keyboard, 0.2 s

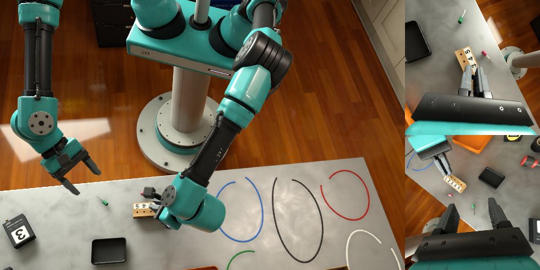R -202 902 357, 60 65 -47, -62 1 -78, 60. L -15 981 321, -58 76 30, 45 0 89, 9. Camera 1046, 9 87 49, 99 -11 0

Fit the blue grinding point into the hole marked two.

L> f5 x9
